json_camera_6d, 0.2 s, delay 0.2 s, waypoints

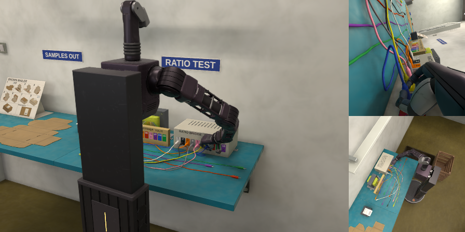R 175 179 1726, 5 59 80, -89 -33 30, 1, tips 19 29 90, 16 47 92, 5 38 53, -9 36 47, -18 35 42. Base. Camera 724, 0 -95 -30
{"arm": {"position": [0.175, 0.179, 1.726], "rotation": [-0.444, 0.732, -0.517, -0.895, -0.333, 0.297], "gripper": 0.001, "thumb": [0.019, 0.029, 0.090], "index": [0.016, 0.047, 0.092], "middle": [0.005, 0.038, 0.053], "ring": [-0.009, 0.036, 0.047], "little": [-0.018, 0.035, 0.042]}, "base": [0.000, 0.000, 0.000]}

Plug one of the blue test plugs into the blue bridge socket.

{"arm": {"position": [0.182, 0.177, 1.731], "rotation": [-0.462, 0.717, -0.522, -0.886, -0.342, 0.313], "gripper": 0.001, "thumb": [0.019, 0.053, 0.072], "index": [0.021, 0.023, 0.071], "middle": [0.005, 0.038, 0.053], "ring": [-0.008, 0.035, 0.048], "little": [-0.018, 0.034, 0.044]}, "base": [0.000, 0.000, 0.000]}
